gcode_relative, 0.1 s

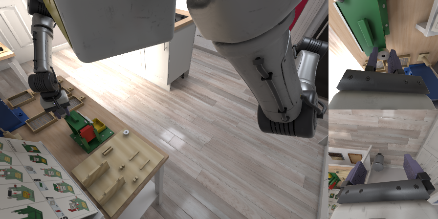R 575 -235 314, 3 7 -100, 52 -85 -4, 94. L -197 279 161, 0 0 -100, -100 8 0, 27. Base. Camera -111 -393 721, 41 56 -72, 82 -57 3

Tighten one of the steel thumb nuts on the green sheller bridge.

T2 G91 G1 X0.0 Y0.0 Z0.0 A0.0 B0.0 C-11.9 S0.0
